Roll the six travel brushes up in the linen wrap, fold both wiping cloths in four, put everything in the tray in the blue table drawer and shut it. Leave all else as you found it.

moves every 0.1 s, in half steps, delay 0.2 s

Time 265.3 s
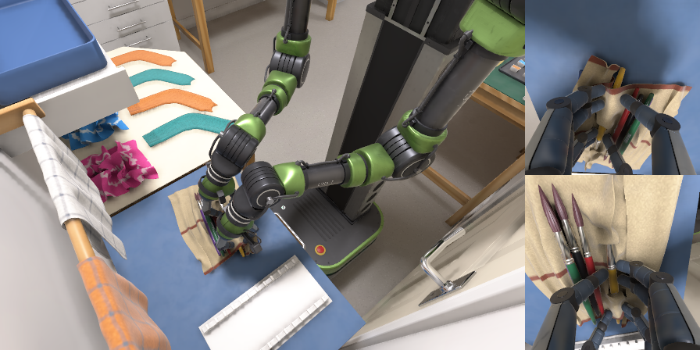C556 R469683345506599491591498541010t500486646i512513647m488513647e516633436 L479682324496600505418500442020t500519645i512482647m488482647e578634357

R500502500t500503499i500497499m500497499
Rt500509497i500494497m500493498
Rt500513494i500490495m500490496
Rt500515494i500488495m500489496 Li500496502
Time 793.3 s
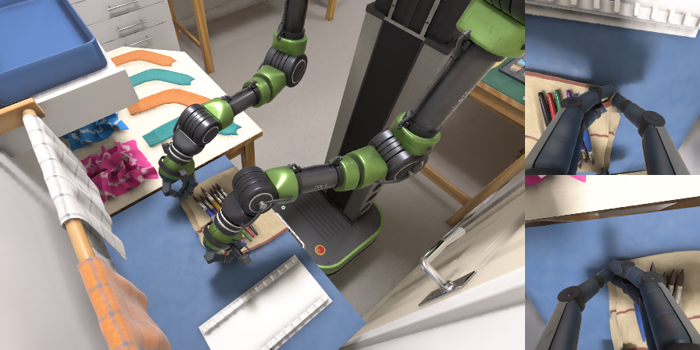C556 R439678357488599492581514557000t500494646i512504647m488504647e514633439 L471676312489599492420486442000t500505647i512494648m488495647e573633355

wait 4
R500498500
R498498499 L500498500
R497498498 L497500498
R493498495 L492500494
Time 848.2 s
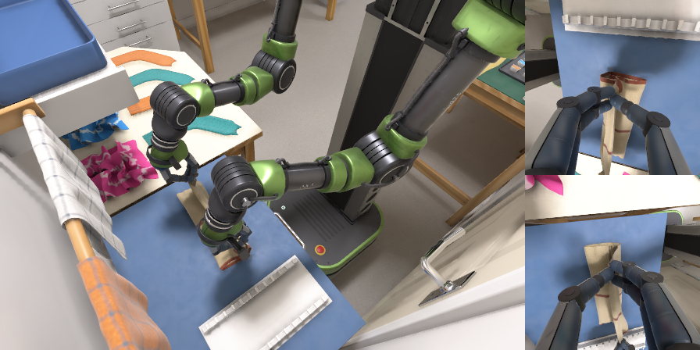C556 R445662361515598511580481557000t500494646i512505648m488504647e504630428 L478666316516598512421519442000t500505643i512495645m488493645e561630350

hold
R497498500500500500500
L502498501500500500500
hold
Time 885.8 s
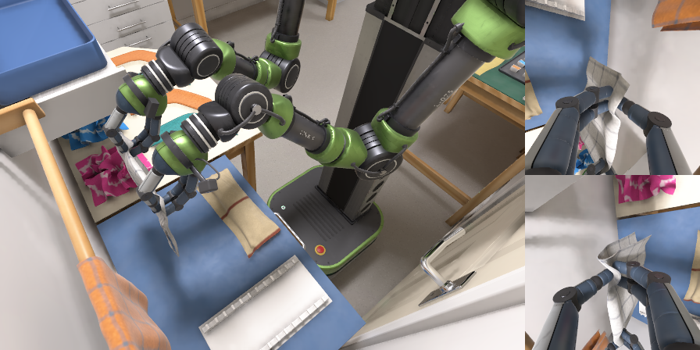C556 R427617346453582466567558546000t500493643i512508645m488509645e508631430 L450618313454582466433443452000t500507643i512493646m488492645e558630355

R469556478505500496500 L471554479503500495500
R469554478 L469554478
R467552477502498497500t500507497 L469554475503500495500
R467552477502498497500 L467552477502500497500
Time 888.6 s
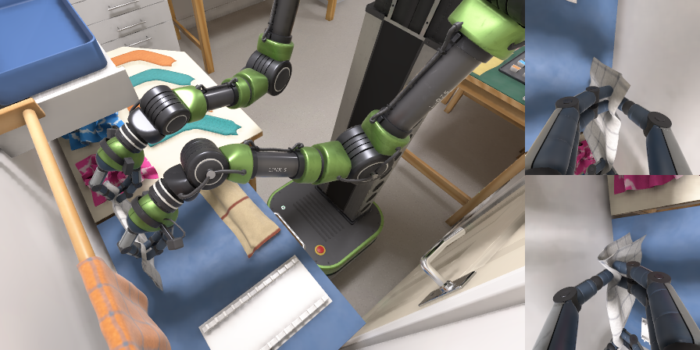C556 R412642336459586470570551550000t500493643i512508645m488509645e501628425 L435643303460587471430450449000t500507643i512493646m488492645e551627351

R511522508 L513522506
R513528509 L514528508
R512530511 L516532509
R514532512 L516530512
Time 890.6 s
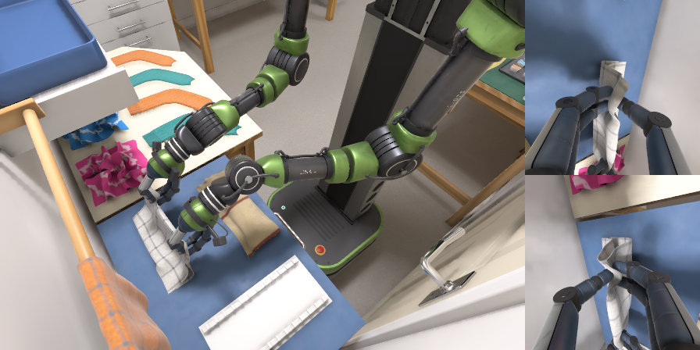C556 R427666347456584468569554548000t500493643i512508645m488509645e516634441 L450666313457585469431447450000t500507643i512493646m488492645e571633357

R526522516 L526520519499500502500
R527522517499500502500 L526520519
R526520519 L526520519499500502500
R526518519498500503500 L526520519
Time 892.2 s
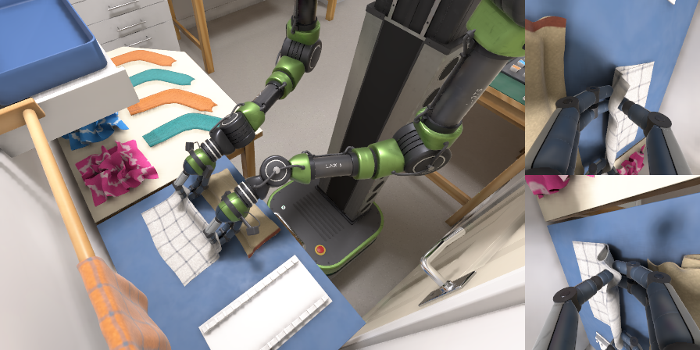C556 R442679357453582466566558547000t500493643i512508645m488509645e526634456 L465679324454582467433443452000t500507643i512493646m488492645e588634360

Rt500498500i500501500m500501500 Lt500501499i500499499m500499499
Rt500490502i500508501m500508501 Lt500510502i500491501m500492501
Rt500487502i500511501m500510501 Lt500513502i500489501m500490501
Rt500489502m500509501 Li500490501m500490501
Ri500505501 Lm500495501
hold
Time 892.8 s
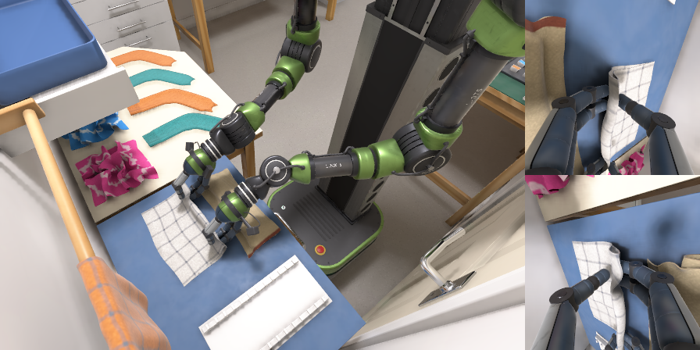C556 R442679357453582466566558547012t500486644i512514646m488514646e526634456 L465679324454582467433443452012t500515645i512486646m488486646e588634360

hold
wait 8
R502498501502500497500 L503500502501500498500
R503498502505500493500 L505498503503500495500
R505498503508500489500 L505498503508498489500
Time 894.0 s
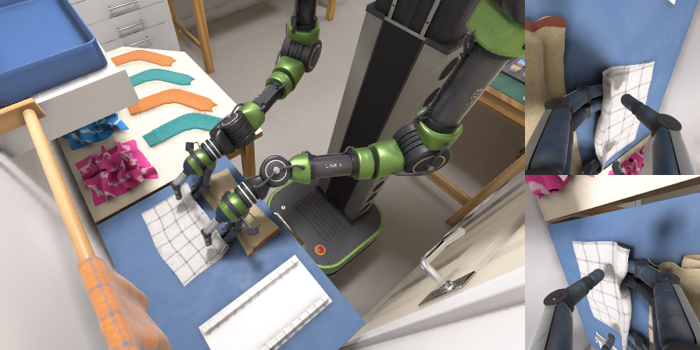C556 R442679357453582466566558547023t500480645i512519647m488519646e526634456 L465679324454582467433443452023t500521645i512481646m488481647e588634360

R508498506512500484500 L507496505512498484500
R508496506514500480500 L508496506514500480500
R510496507515500479500 L510496507515500479500
R511496508515500479500 L510498507515500479500
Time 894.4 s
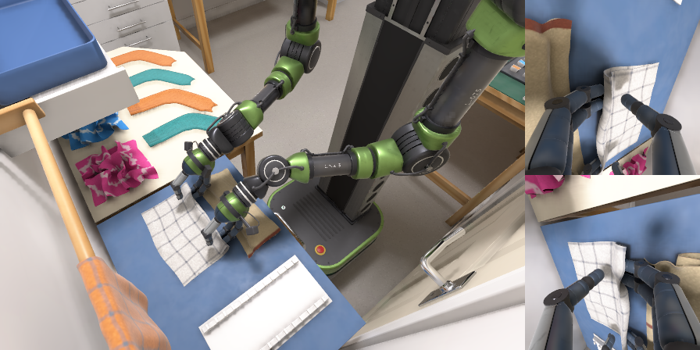C556 R442679358458586470570551550023t500480645i512519647m488519646e526634455 L466679325459586470430449449023t500521645i512481646m488481647e587634360

R513496506515500479500 L510496510515500479500
R513496506516500477500 L510494510515500479500
R514496508516500477500 L513494509516500477500
R513494509516500477500 L513496509516500477500
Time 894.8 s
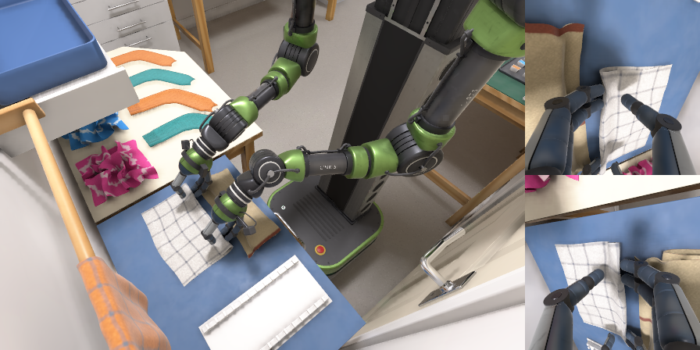C556 R444679359470593478576537554023t500480645i512519647m488519646e524634452 L468679326471593479424464445023t500521645i512481646m488481647e583634360

R513494509515500479500 L513494509516500477500
R513492509515500479500 L513492509516500477500
R513490509515500479500 L513488509515500479500
R513486509515500479500 L514486508514500480500
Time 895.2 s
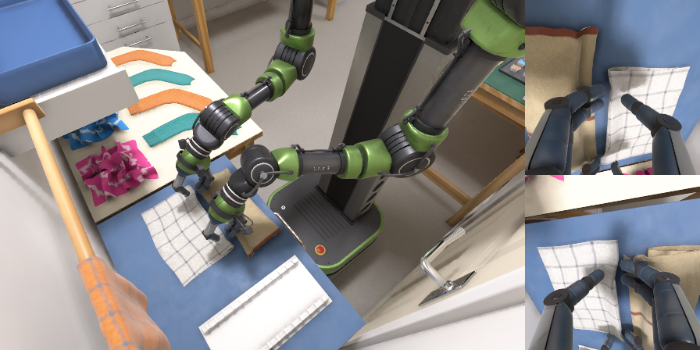C556 R447678361483598488580521557023t500480645i512519647m488519646e521634447 L470679328484598488421480443023t500521645i512481646m488481647e578634359

R513480509514500480500 L513482509513500482500
R513476509512500484500 L511478508512500484500
R510474507508500489500 L510474507508500489500
R507474505 L507472505505500493500
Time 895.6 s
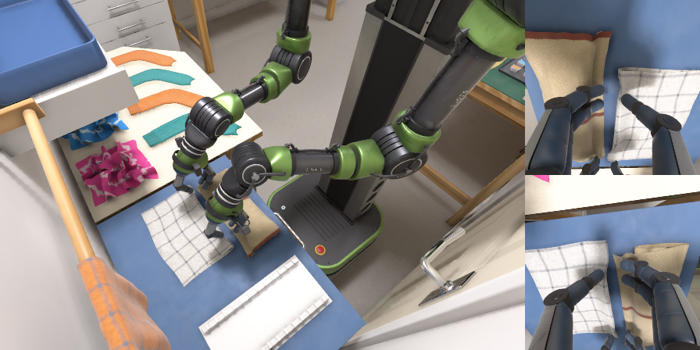C556 R449676363497600498581503558023t500480645i512519647m488519646e516634442 L473676330498600498419497441023t500521645i512481646m488481647e572633357

R502472501 L503472502
R500472500 L500472500500500500500
R498472499499500502500 L498472499499500502500
R500474500 L498474499
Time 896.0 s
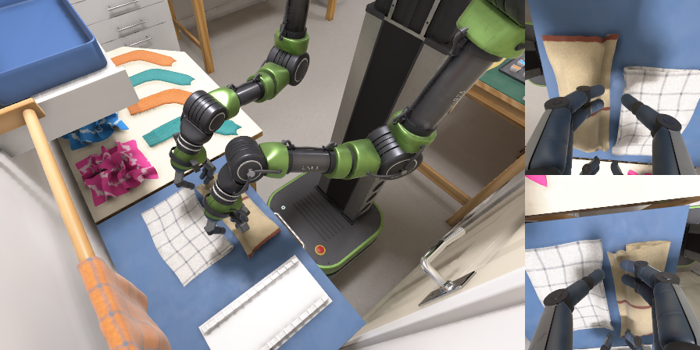C556 R450672364501600501581499558023t500480645i512519647m488519646e515633441 L474672330502600501419502441023t500521645i512481646m488481647e571633357

R500476500499500502500 L498476499499500502500
R500480500499500502500 L500480500
R500486500 L501486498499500502500
hold
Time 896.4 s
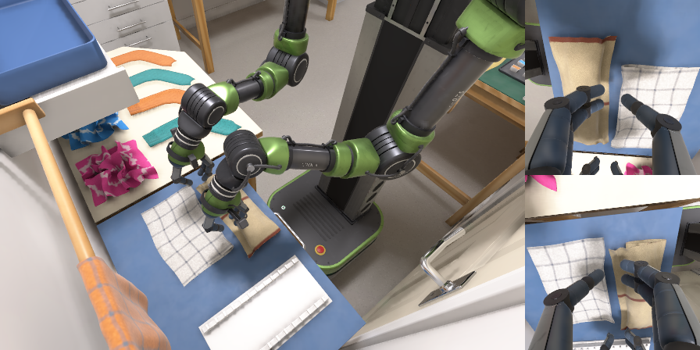C556 R450667363500600500581500558023t500480645i512519647m488519646e515633440 L474668330501600501419501441023t500521645i512481646m488481647e570633357

L502496501
L502498501
hold
R502498501 L502498501
R503498500t500497500i500503500m500503500 Lt500503500i500497500m500497500
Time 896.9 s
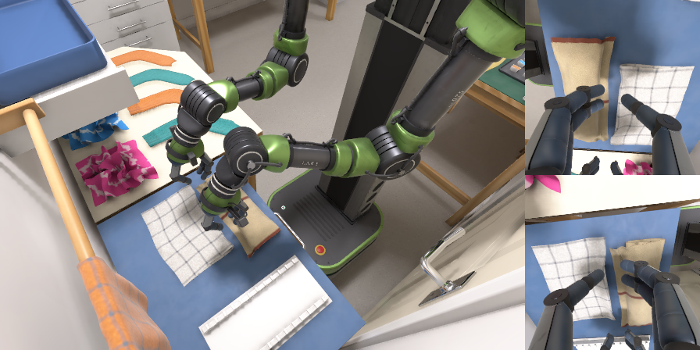C556 R450666363500600500581500558023t500480645i512519647m488519646e515633440 L473666330500600500419501441023t500521645i512481646m488481647e569632357

R502496497497502498500 L501496496503496502500
R503496492493506495500t500497500i500503500m500503500 L501496488507490505500m500497500
R505494486490512493500 L502494477509480509500
R507492480487516491500 L504492471512472511500
R509490474484518488500 L502490467516466512500
R508488471480520486500 L500488466520464514500
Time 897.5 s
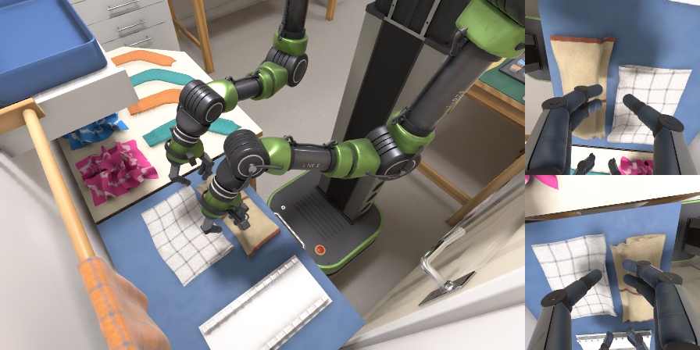C556 R450665362502600497583500555029t500477645i512522647m488522646e514633439 L473665328498600504422501437029t500523645i512478646m488478647e569632356

R509488470479522485500 L498488469521464515500
R508488469480524483500 L496488475521464515500
R509488467478524482500 L492488480521464515500
R507488466480524481500 L490486480523464516500
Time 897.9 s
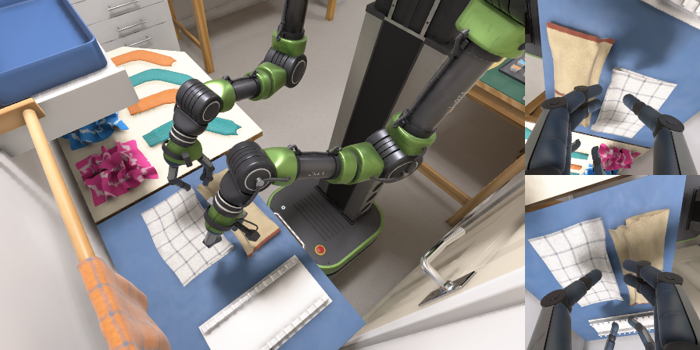C556 R451663356509598485590498545029t500476645i512522647m488522646e513633438 L473663322487598514438503422029t500524646i512478646m488478647e570632355

R507486466480526481500 L488486482523466516500
R506486465480526481500 L488486482523466516500
R504484466480526481500 L487486484523466516500
R503484465480526481500 L487484484523466516500
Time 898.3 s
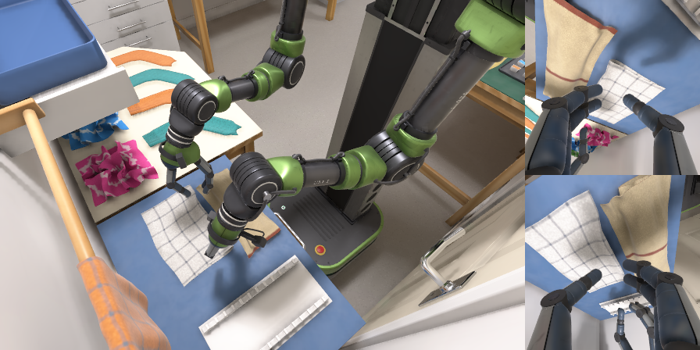C556 R453661350518594470595492531029t500476645i512522647m488522646e511633436 L471661318474594523456510411029t500524646i512478646m488478647e570632353

R502482467481526479500 L486482482523466516500
R500482466481526479500 L484482481523464516500
R499480467481526479500 L485482480523464516500
R497480466481526479500 L485482480523466516500
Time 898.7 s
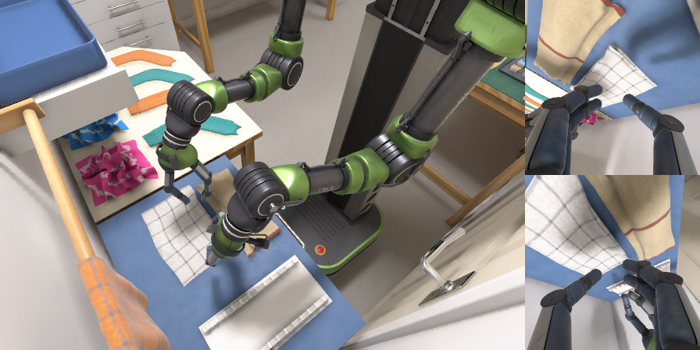C556 R454658343523587456597483516029t500476645i512522647m488522646e510632435 L468658315459586529475520405029t500524646i512478646m488478647e570632352

R496480468482526477500 L485480480524466517500
R494478467482528477500 L485480480524466517500
R493478468482528477500 L485478477523466516500
R492478467482528477500 L485478477523466516500
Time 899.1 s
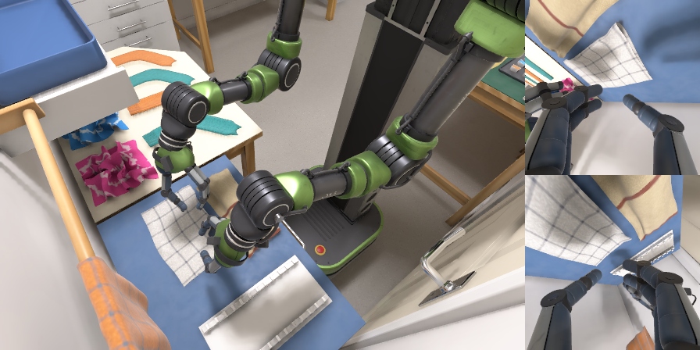C556 R453655336526577442595470503029t500476645i512522647m488522646e508632433 L464655311444577530493532406029t500524646i512478646m488478647e569632351

R490478469483528476500 L486478475523466516500
R489478470483528476500 L486480475526466516500
R488478472483528476500 L487478476526468516500
R485478472483528476500 L489478475526468516500
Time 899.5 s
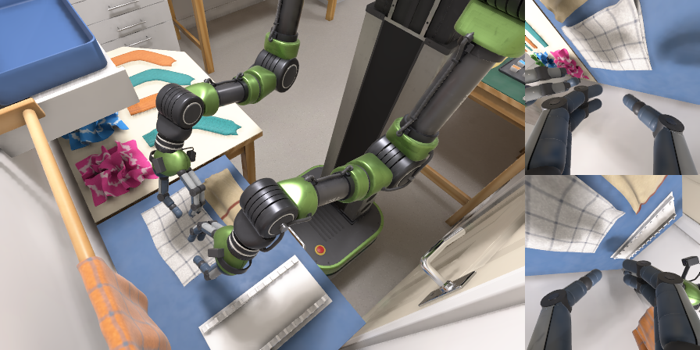C556 R451651329525566429589456490029t500476645i512522647m488522646e506631431 L461651307430566527509546412029t500524646i512478646m488478647e569632350

R483478473483528476500 L490480473526466516500
R481480474484528474500 L488480472526466516500
R481480474484528474500 L490480473526466516500
R480480476484528474500 L490480473526466516500
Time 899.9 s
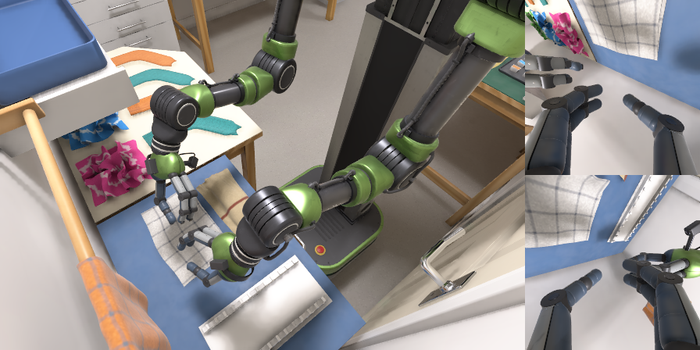C556 R448647324521555419579441481029t500476645i512522647m488522646e504630429 L458647302419554521521561424029t500524646i512478646m488478647e569632349

R477482477486528475500 L491482471527468514500
R476482478487530474500 L491484471527468514500
R475482480487530474500 L494484471527468514500
R474484481486530471500 L495486472525466513500
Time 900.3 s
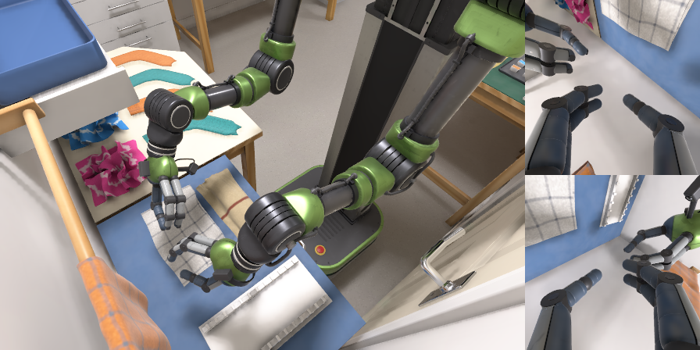C556 R444643319514544411563427474029t500476645i512522647m488522646e502629427 L456644296411543511529575440029t500524646i512478646m488478647e569632348

R473486483486530471500 L495486472527466514500
R473488483488530472500 L494488474528468513500
R473490486488530472500 L497490473528468513500
R470490486488530472500 L497490473528468513500
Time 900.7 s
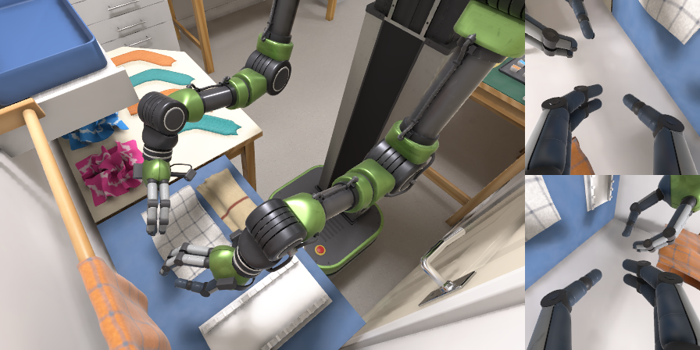C556 R439640315504535406544415470029t500476645i512522647m488522646e500628425 L454641290406535498532586460029t500524646i512478646m488478647e568631347

R471494489489530470500 L499494474528468513500
R473494490491530471500 L499494477527470510500
R482496494494520481500 L500496486520480507500
R492498497497510490500
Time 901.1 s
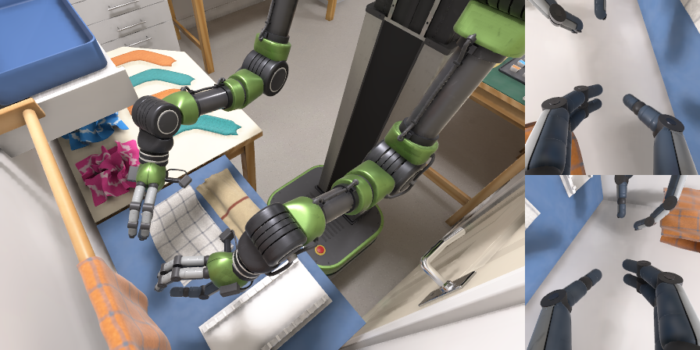C556 R433639312491528404522407470029t500476645i512522647m488522646e498627423 L453640285405528485531594483029t500524646i512478646m488478647e568631346

hold
R502498501
hold
hold
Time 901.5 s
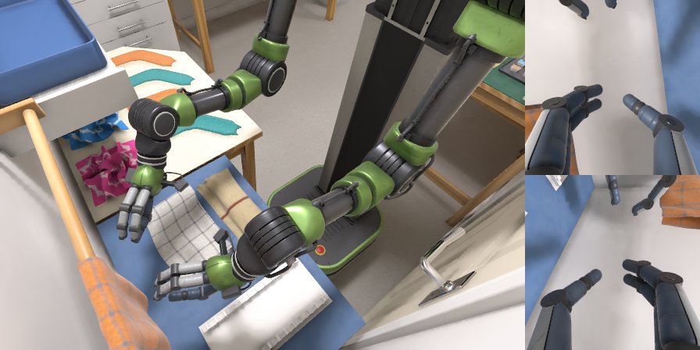C556 R431639311485527405511405471029t500476645i512522647m488522646e497626422 L453639283406527479529595494029t500524646i512478646m488478647e567631346

hold
R491498499497510490500 L499500494509488504500
R479500495493522478500 L499500487521478508500
R470502494492530470500 L500502483527470510500
R470504494493532468500 L501502481530470509500
R471504496492530470500 L500504483531470508500
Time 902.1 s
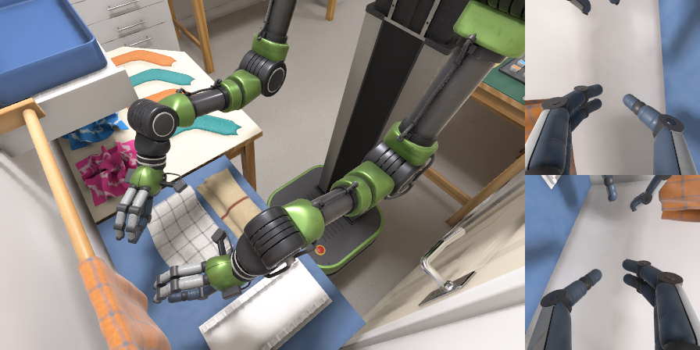C556 R428639310479526406501404473029t500476645i512522647m488522646e496626421 L453639281407526473526596504029t500524646i512478646m488478647e567631345

R472506497493530468500 L500506486531470508500
R474508499493532468500 L501508488530470506500
R474510499495532469500 L501510491530470506500
R476514500495532469500 L502512494530470506500
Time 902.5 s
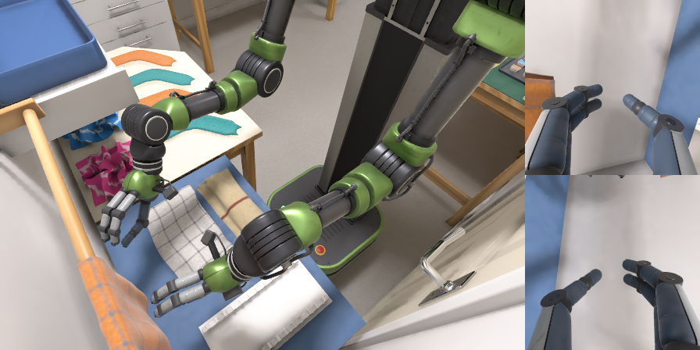C556 R422640309467528410477405479029t500476645i512522647m488522646e494624418 L453641277413528461518595527029t500524646i512478646m488478647e566630345

R476516503496530468500 L502514497531472505500
R478518504498530469500 L500516500531472505500
R480518503499530467500 L500516503531472505500
R482520504499532467500 L501518506532472503500
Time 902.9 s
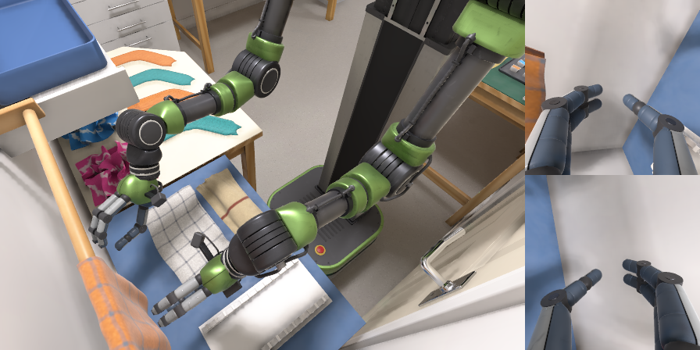C556 R418643309456532416457410488029t500476645i512522647m488522646e492623417 L453643276419533452509589545029t500524646i512478646m488478647e565630344

R485522507499532467500 L501520508530474502500
R487522508500530468500 L502522511532474500500
R487522508500530468500 L500522514532474500500
R490524507500530468500 L499522519532474500500
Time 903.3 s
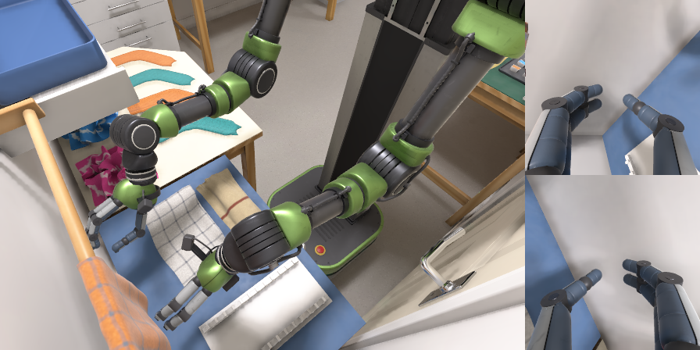C556 R414647309448542425439421499029t500476645i512522647m488522646e490621414 L453647276427541445498578562029t500524646i512478646m488478647e564630344

R493526510500532468500 L499524522530474499500
R496526509503530468500 L500524524531476498500
R499526512503530468500 L500524527531476498500
R502526511503530468500 L500524532531476498500
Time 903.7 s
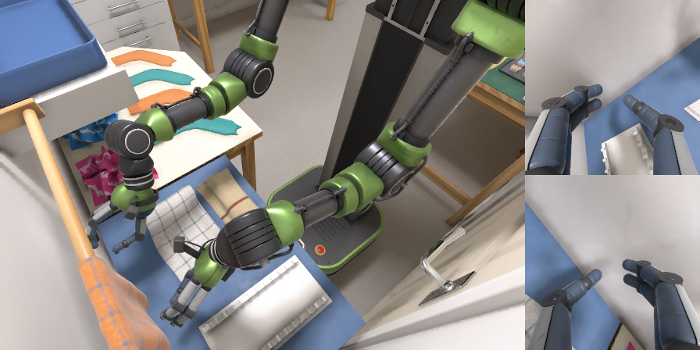C556 R412652311444553436425435512029t500476645i512522647m488522646e488619412 L453652279436552443486565575029t500524646i512478646m488478647e562629344

R502528511503530468500 L499526536532476496500
R505528511504530466500 L498526540531478495500
R508528513506530467500 L499526543532478493500
R511526513506530467500 L499526546532478493500
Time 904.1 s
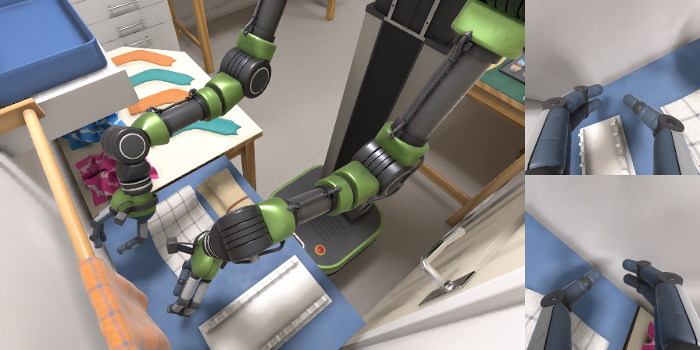C556 R412658313446567450416453527029t500476645i512522647m488522646e485617410 L453658285447566447474547584029t500524646i512478646m488478647e560629344

R514526515508530469500 L498524548532478493500
R517524514509530467500 L500524552530478492500
R518522513509530467500 L499524556530480489500
R520522514509530467500 L500524562530480489500
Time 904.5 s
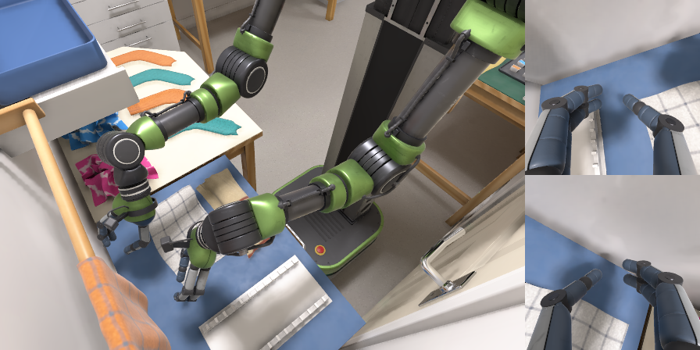C556 R413663315451578461415467540029t500476645i512522647m488522646e484615408 L453662292456577453465533587029t500524645i512478646m488478647e558628345

R522522513509530467500 L498522565531482488500
R525520513510528468500 L500522569531482488500
R528520513510528468500 L501520572529482486500
R530518514510528468500 L502520577528482485500
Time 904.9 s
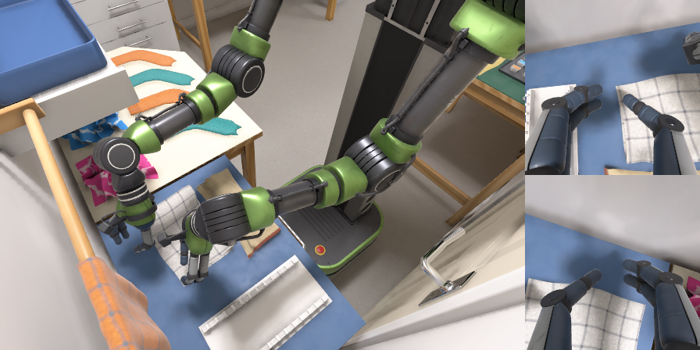C556 R417668318464590476419483557029t500476645i512522647m488522646e481612405 L453667305468588465454518587029t500524646i512478646m488478647e556628346

R531516515512530469500 L500518583529484484500
R532514513512528469500 L501518592527488483500
R534514512514526470500 L502518597527490483500
R532510510513524472500 L502516597524492483500
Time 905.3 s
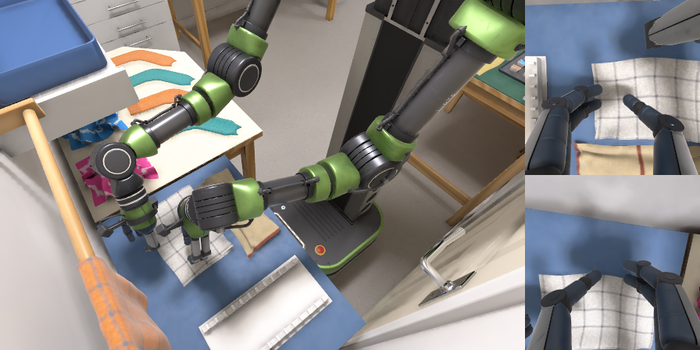C556 R422672320478597486427493568029t500476645i512522647m488522646e480610404 L453671317479595477446508584029t500524645i512478646m488478647e554627347

R530508509510520475500 L501514592520494485500
R526506509508516481500 L501510574516496487500
R518504506506510487500 L501506554511498491500
R510502503503506492500 L501502530
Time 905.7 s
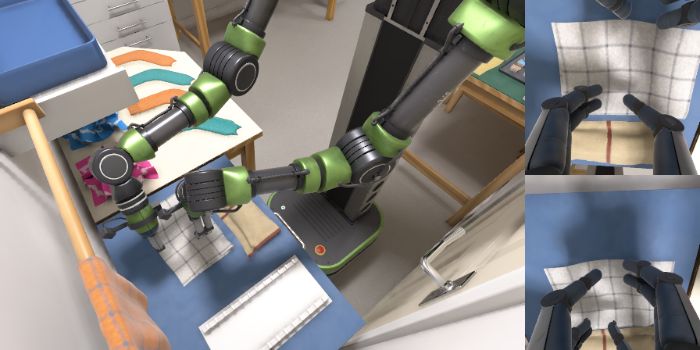C556 R428674322494600497438499578029t500476645i512522647m488522646e479608402 L453675335490599491442502582029t500524645i512478646m488478647e551627350

hold
R503498502
hold
hold
